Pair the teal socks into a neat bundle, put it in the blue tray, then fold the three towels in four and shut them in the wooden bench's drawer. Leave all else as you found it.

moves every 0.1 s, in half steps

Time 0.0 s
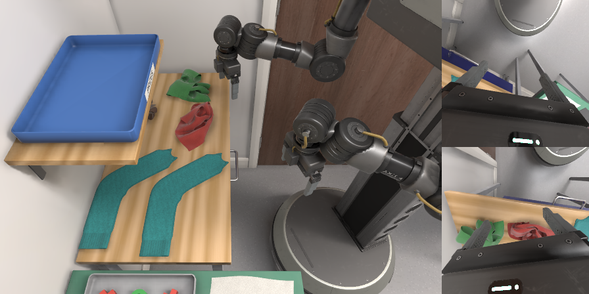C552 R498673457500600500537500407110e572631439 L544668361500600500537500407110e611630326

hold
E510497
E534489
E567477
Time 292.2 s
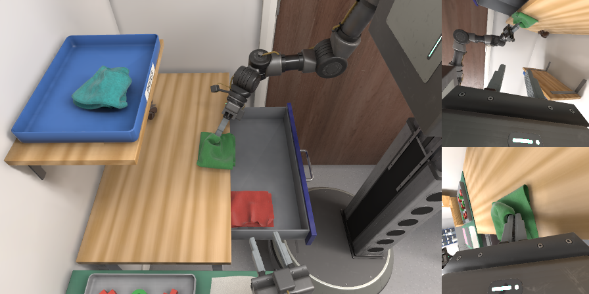C552 R488691415453566442501566575002e583646461 L517653312475509596403500475042e581596233

R500500500
hold
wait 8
R500498500500500500510
R500498498500500500512
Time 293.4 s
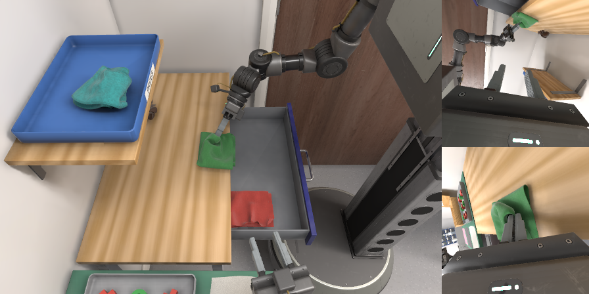C552 R487691415453566442501566575007e583646461 L517653312475509596403500475042e581596233

R500496496
R499496494498500500508
R501494494
R501494494500500500507
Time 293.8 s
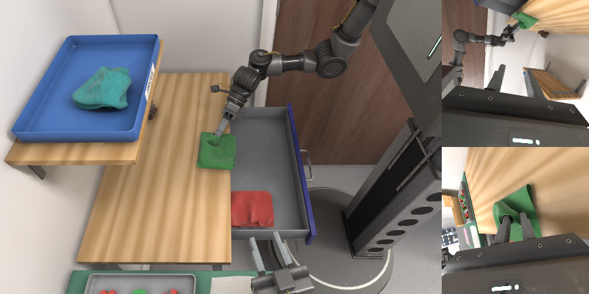C552 R488690413453566441501567574028e583646461 L517653312475509596403500475042e581596233

R501492492
R499492492500500500508
R499494494
R499496494500500500507
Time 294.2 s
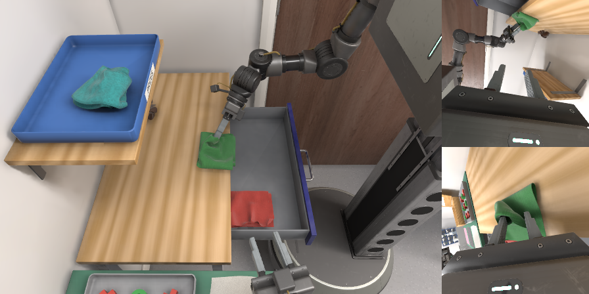C552 R487689412453566442501567574037e583646460 L517653312475509596403500475042e581596233

R502496496
hold
R500498500
hold
R500500500
hold
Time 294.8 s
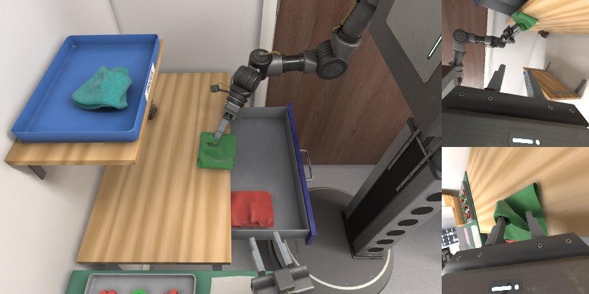C552 R488688411453566442501567575044e583646460 L517653312475509596403500475042e581596233

R500500500500500500497
R500500502
R499500506500500500495
R499502512
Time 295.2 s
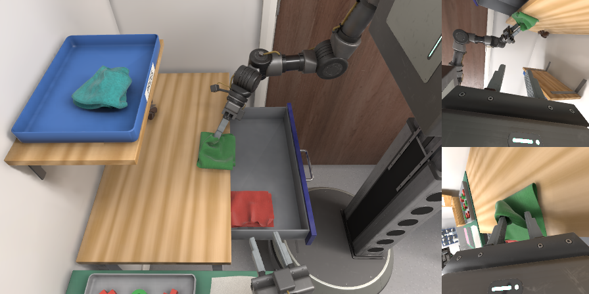C552 R487689412452566442501567575039e582646460 L517653312475509596403500475042e581596233

R500502516
R500504520
R498504522500500500495
R499502524
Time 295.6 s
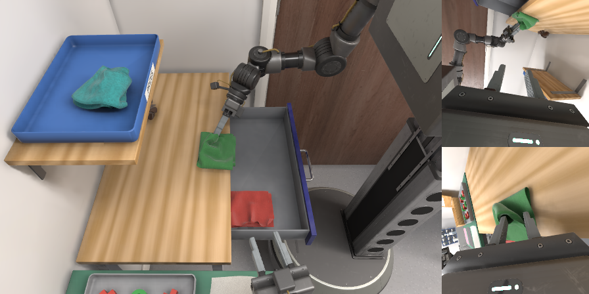C552 R487689416452566442501567575034e582646463 L517653312475509596403500475042e581596233

R499502524
R499502524e499500508
R501502524
R502498522
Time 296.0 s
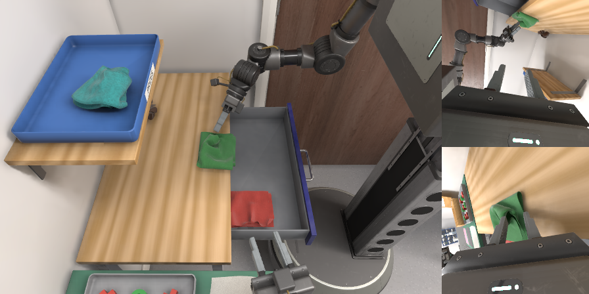C552 R487690421452566442501567575034e582646465 L517653312475509596403500475042e582596233

R503494524500500500497
R505490524500500500497
R507490523500500500497
R504492518
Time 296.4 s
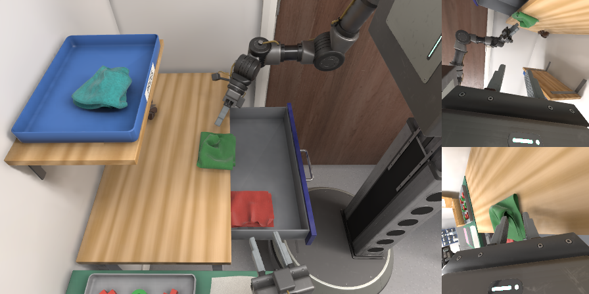C552 R488688426452566442501567575031e583645469 L517653312475509596403500475042e582596233

R504494514
R501494506
R500498502
hold
hold
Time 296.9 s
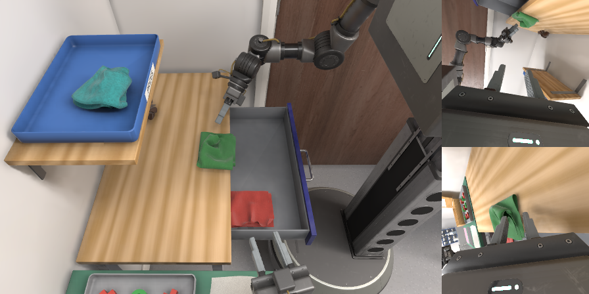C552 R488687428452566442501567575031e583644471 L517653312475509596403500475042e582596233

R506498495498506498495
R511496489496510498489
R518494480496514498500
R523492473494518497494
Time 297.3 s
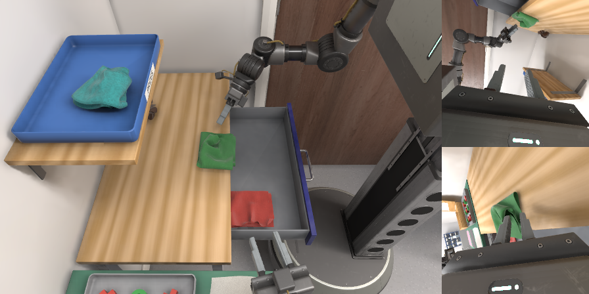C552 R490686426450565443505568573020e587646468 L517653312475509596403500475042e582596233

R527492467494520497500e551516452
R526492465494520497495e552514446
R522494465494518497500
R515496470494516497500
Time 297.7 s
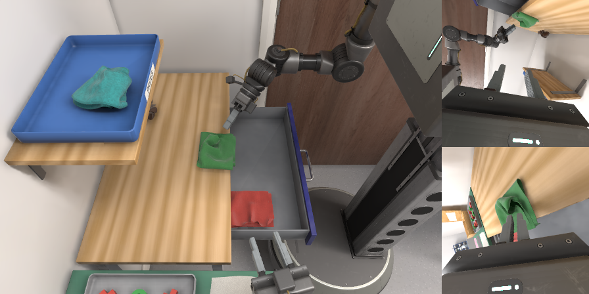C552 R496685418443564448518571568008e597649458 L517653312475509596403500475042e582596233

R507502471496514498500
R501506472498510500500
R501514470498508498500
R499518470498508498492
